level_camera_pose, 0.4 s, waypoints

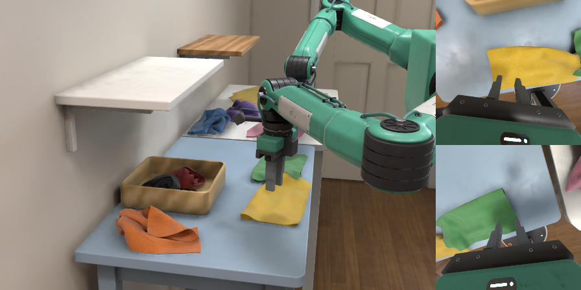R 235 463 1540, -6 99 -13, 48 14 87, 29. L 134 448 1111, -1 100 3, 53 -2 85, 29. Base. Camera 1328, 0 31 95, 100 -1 0
R559616635494599487548514587029 L534612528499600503553498585029 B500500500

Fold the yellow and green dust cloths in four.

R556620635496599489532512594029 L531621518503599510525490596029
